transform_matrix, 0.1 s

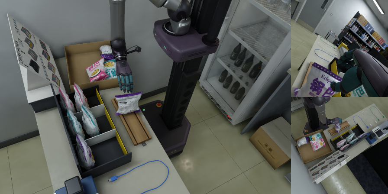R 378 140 1035, 7 46 -88, 15 87 47, 56, tips 15 13 125, 21 82 126, 4 84 125, -13 83 122, -28 84 109. Base. Camera 683 838 1896, -32 -55 -77, -90 42 8
matrix: -0.986 0.151 0.072 0.378 0.167 0.871 0.461 0.140 0.006 0.467 -0.884 1.035; gripper: 0.056; thumb: 0.015 0.013 0.125; index: 0.021 0.082 0.126; middle: 0.004 0.084 0.125; ring: -0.013 0.083 0.122; little: -0.028 0.084 0.109
base: 0.000 0.000 0.000

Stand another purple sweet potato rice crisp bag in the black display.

matrix: -0.986 0.151 0.073 0.378 0.168 0.871 0.462 0.149 0.006 0.467 -0.884 0.993; gripper: 0.049; thumb: 0.015 0.016 0.125; index: 0.021 0.077 0.126; middle: 0.004 0.080 0.125; ring: -0.013 0.078 0.122; little: -0.028 0.079 0.109
